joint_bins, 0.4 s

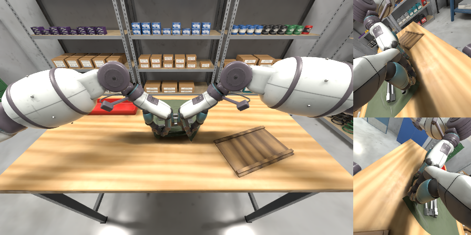R joints 122 52 -86 120 104 -58 -27, 599 -56 53, 0 0 -100, 0 100 0, 0, tips 17 56 152, 30 63 155, 5 68 156. L joints 106 51 -66 121 98 -69 -25, 598 66 52, 0 0 -100, 0 100 0, 0, tips 21 -52 151, 30 -69 153, 6 -66 152. Torso joints 274. Base. Head 0 42. Camera 263 0 429, 74 0 -67, 0 -100 0

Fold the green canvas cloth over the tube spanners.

128 128 128 128 128 128 128 1 128 128 128 128 128 128 128 128 128 129 128 128 128 128 127 128 0 128 127 128 128 128 128 128 128 128 128 128 128 128 128 128
